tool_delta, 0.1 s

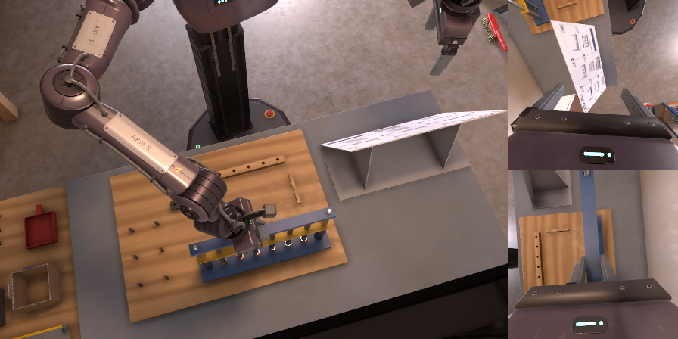R -15 965 250, 41 91 11, 26 0 -97, 26. L 356 741 589, 0 100 0, 6 0 100, 110. Base. Camera 1216, -3 92 39, 100 3 0

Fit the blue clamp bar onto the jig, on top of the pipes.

R499500501500500500475 L500500500 B500500500
